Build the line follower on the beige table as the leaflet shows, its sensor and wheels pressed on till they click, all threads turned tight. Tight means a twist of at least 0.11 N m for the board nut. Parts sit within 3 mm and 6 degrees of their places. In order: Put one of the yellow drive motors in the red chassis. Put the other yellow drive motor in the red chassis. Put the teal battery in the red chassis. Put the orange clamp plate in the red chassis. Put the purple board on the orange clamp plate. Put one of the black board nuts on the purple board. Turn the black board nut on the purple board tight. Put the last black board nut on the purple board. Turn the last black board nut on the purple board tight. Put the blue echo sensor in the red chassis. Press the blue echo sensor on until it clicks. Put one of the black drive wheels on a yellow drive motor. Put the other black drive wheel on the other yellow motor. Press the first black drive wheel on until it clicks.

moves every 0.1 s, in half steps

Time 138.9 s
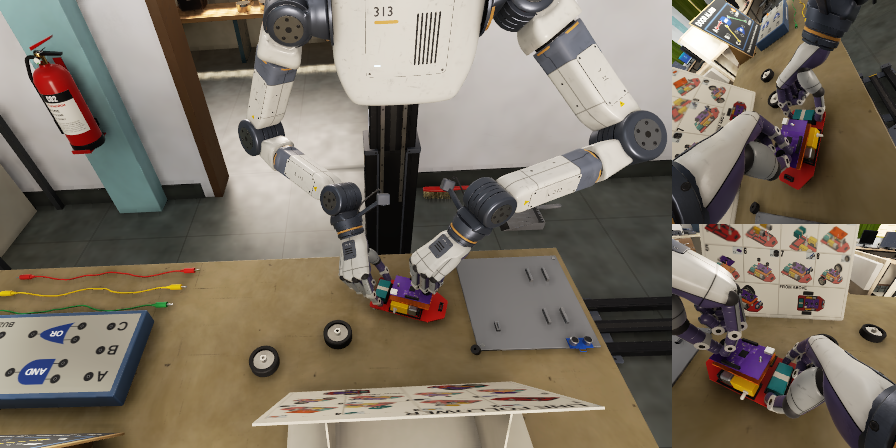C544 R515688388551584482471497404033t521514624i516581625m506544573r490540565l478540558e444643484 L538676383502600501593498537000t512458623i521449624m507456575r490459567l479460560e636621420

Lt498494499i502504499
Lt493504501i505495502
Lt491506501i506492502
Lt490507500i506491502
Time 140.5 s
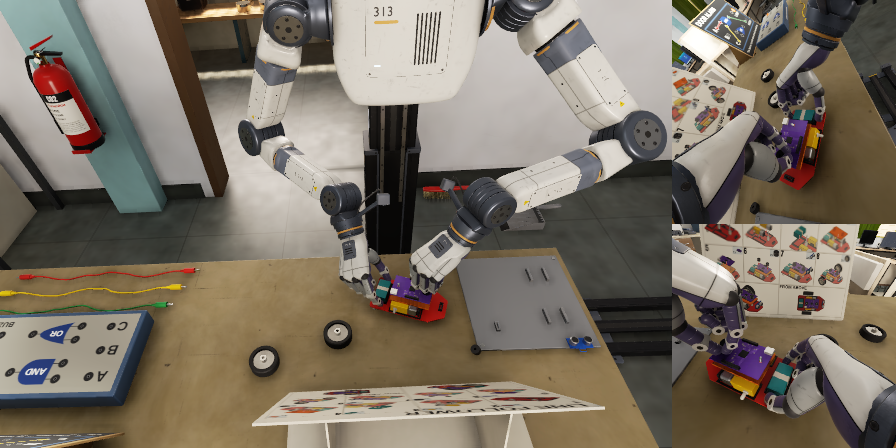C544 R515688388551584482471497404033t521514624i516581625m506544573r490540565l478540558e444643484 L538676383502600501593498537000t514459622i518447624m507456575r490459567l479460560e636621420

Lt496496499i503504499
Lt496496500i503504499
Lt497495500i503504499
Lt497495500i502504500
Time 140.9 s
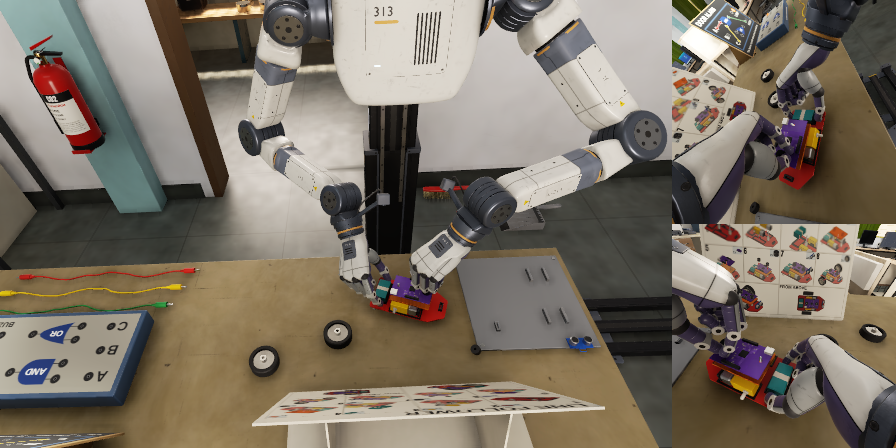C544 R515688388551584482471497404033t521514624i516581625m506544573r490540565l478540558e444643484 L538676383502600501593498537000t511457623i522449623m507456575r490459567l479460560e636621420

hold
Lt492506501i505493502
Lt490508501i507491502
Lt491508501i506491502
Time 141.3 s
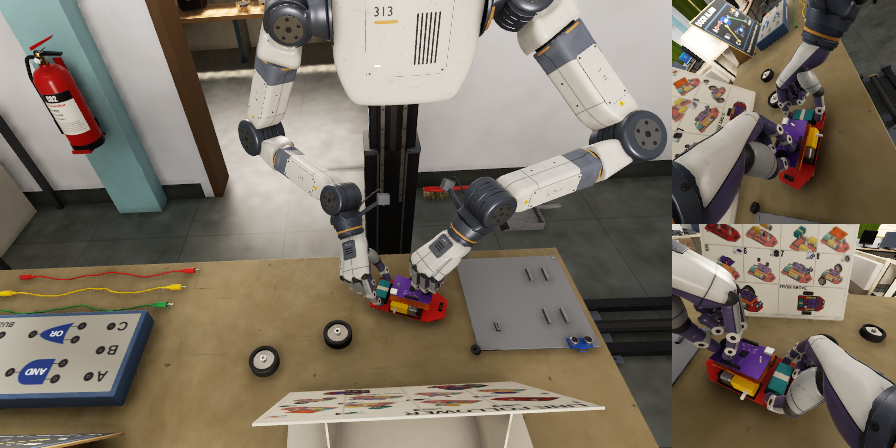C544 R515688388551584482471497404033t521514624i516581625m506544573r490540565l478540558e444643484 L538676383502600501593498537000t504463624i528443626m507456575r490459567l479460560e636621420

Lt498507500i499492501
Lt508507500i492493500
Lt513507500i487494500
Lt512503500i490497500
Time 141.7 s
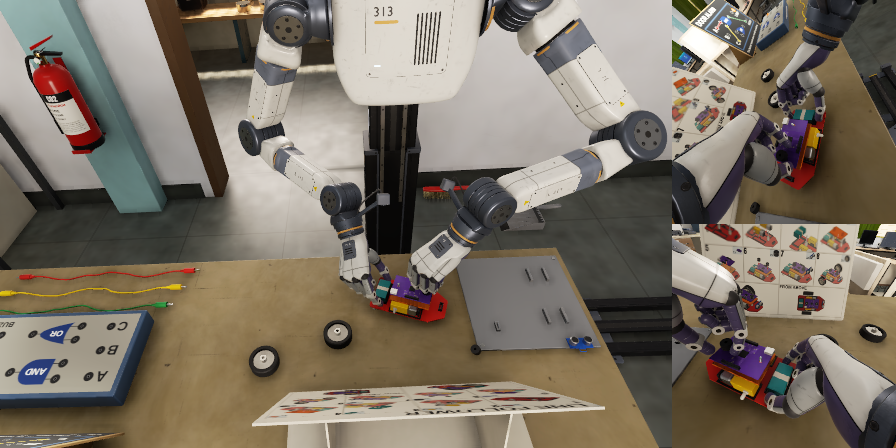C544 R515688388551584482471497404033t521514624i516581625m506544573r490540565l478540558e444643484 L538676383502600501593498537010t512470624i519435626m507456575r490459567l479460560e636621420

Lt507498499i494503499
Lt503491498i499510498
Lt501487497i501513497
Lt498490498i502511498
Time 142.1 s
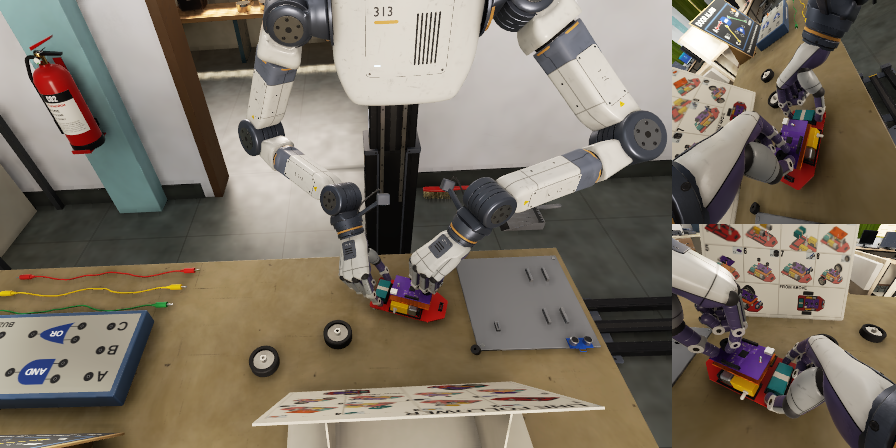C544 R515688388551584482471497404033t521514624i516581625m506544573r490540565l478540558e444643484 L538676383502600501593498537000t516461622i516444624m507456575r490459567l479460560e636621420

hold
Lt497497499i502503499
Lt497497499i502503499
Lt497496499i503503499
Lt496496500i503504499
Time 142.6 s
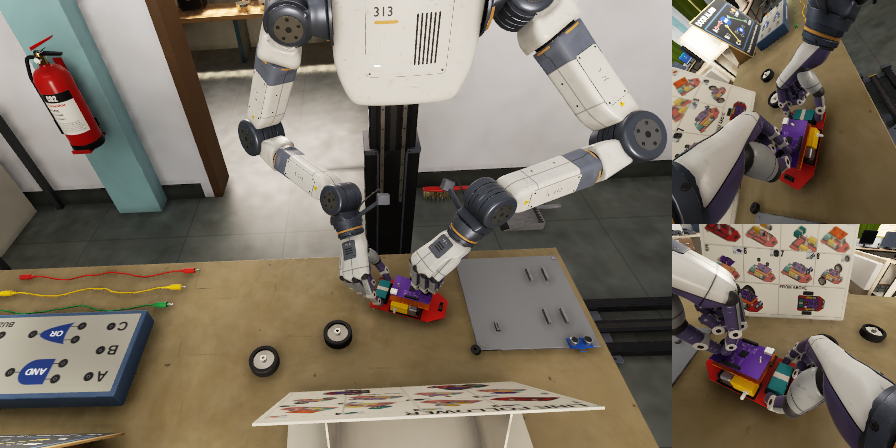C544 R515688388551584482471497404033t521514624i516581625m506544573r490540565l478540558e444643484 L538676383502600501593498537000t513458622i519448624m507456575r490459567l479460560e636621420

Lt497495500i503504499
Lt497495500i502504499
Lt498495499i502504499
Lt492505501i504494502
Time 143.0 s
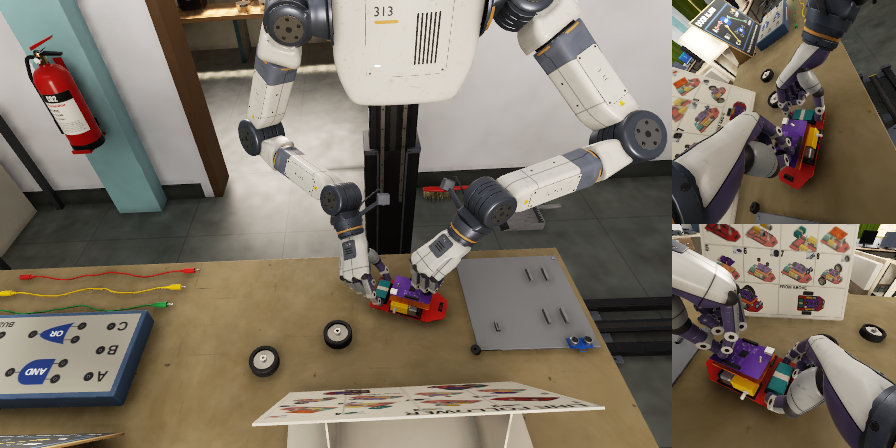C544 R515688388551584482471497404033t521514624i516581625m506544573r490540565l478540558e444643484 L538676383502600501593498537000t511457623i523451624m507456575r490459567l479460560e636621420

Lt490507501i506491503
Lt490507500i506491502
Lt497506500i502493501
Lt506507500i495493500
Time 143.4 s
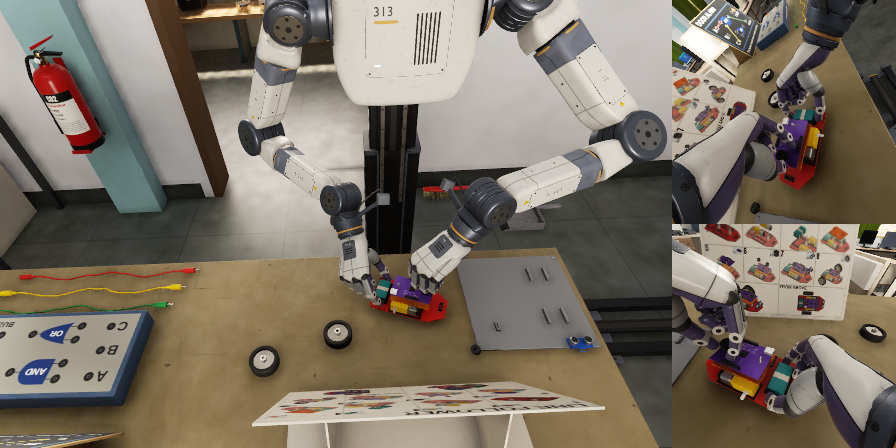C544 R515688388551584482471497404033t521514624i516581625m506544573r490540565l478540558e444643484 L538676383502600501593498537002t502465624i528440626m507456575r490459567l479460560e636621420

Lt512508500i489493500
Lt513506500i488495500
Lt509500499i492501499
Lt504493499i497507499
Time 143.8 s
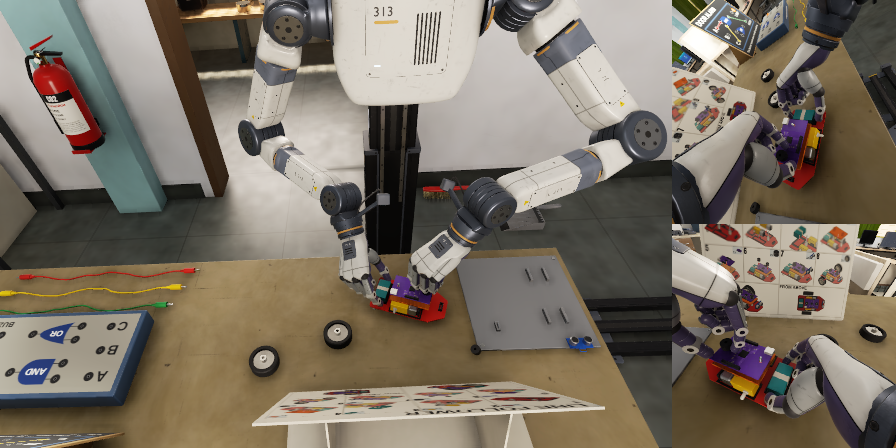C544 R515688388551584482471497404033t521514624i516581625m506544573r490540565l478540558e444643484 L538676383502600501593498537010t516470624i516436626m507456575r490459567l479460560e636621420

Lt501488498i500512498
Lt498489498i502512498
hold
L501502497t498496499
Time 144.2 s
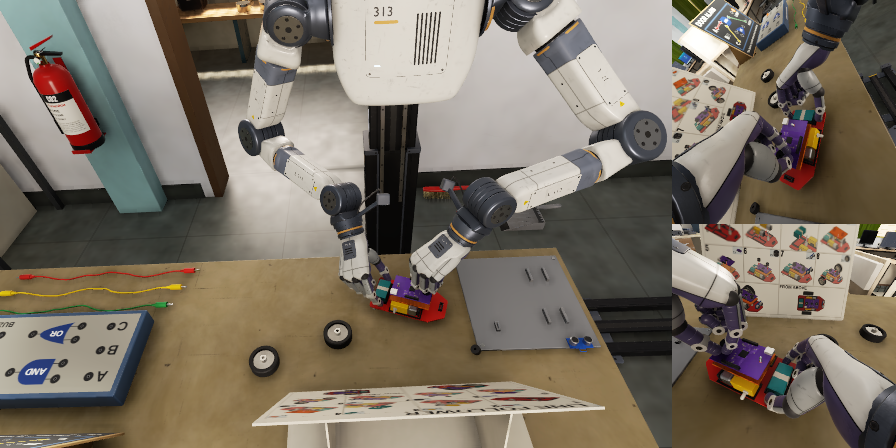C544 R515688388551584482471497404033t521514624i516581625m506544573r490540565l478540558e444643484 L538676383502600501593498537000t514459622i517447624m507456575r490459567l479460560e636621420

Lt498497499i502503499
Lt497496499i503503499
Li503504499
Lt497495500i503504499
Lt497495500i503504499
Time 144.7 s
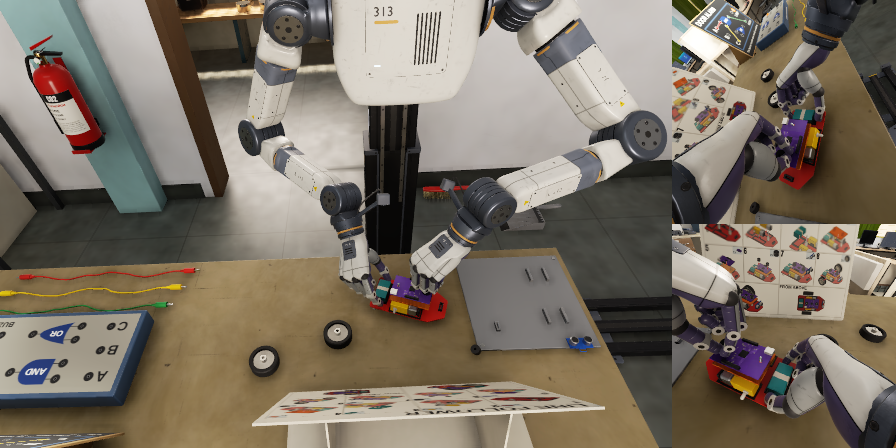C544 R515688388551584482471497404033t521514624i516581625m506544573r490540565l478540558e444643484 L538677383502600501593498537000t512458622i521449624m507456575r490459567l479460560e636621420

Lt497494500i502504499
Lt493504501i504495502
Lt491506501i505492502
Lt490507500i506491502
